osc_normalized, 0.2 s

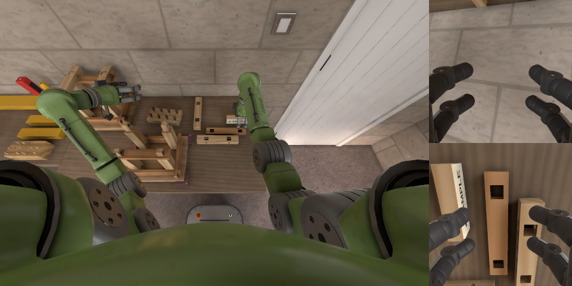R 584 -140 130, -1 0 -100, -100 -1 1, 57, tips 18 -37 146, 18 37 147, -18 37 147, -18 -37 146. L 583 340 348, 76 -38 -53, 36 92 -14, 55, tips 18 36 146, 18 -35 147, -18 -36 146, -18 36 146. Base. Head 0 63. Camera 99 0 823, 45 0 -89, 0 -100 0

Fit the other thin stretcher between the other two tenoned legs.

[-0.004, -0.013, -0.021, 0.000, 0.000, 0.000, 0.09, 0.000, 0.000, 0.000, 0.000, 0.000, 0.000, 0.000, 0.000, 0.000, 0.000, 0.000, 0.000, -0.005, 0.005, 0.001, 0.000, 0.000, 0.000, 0.12, 0.000, 0.000, 0.000, 0.000, 0.000, 0.000, 0.000, 0.000, 0.000, 0.000, 0.000, 0.000, 0.000, 0.000, 0.000, 0.000, 0.000]
